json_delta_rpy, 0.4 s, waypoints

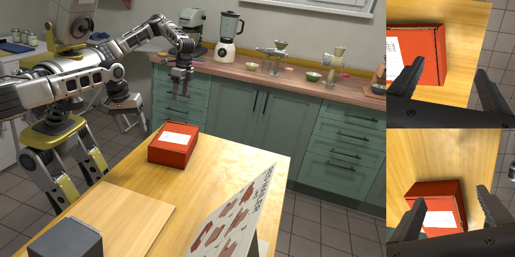R 386 -161 175, 24 19 -95, -96 -7 -26, 70. L 437 177 183, 0 -11 -99, 21 97 -11, 70. Base. Camera 773 -940 648, -20 86 -47, 96 28 10

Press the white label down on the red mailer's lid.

{"right": {"position": {"x": -0.6, "y": -0.2, "z": 0.2}}, "left": {"position": {"x": 1.6, "y": 47.8, "z": 13.2}, "rotation": {"roll": -1.4, "pitch": -1.0, "yaw": -4.2}}, "base": {"forward": -0.2, "left": 0.0, "turn_left": 0.0}}
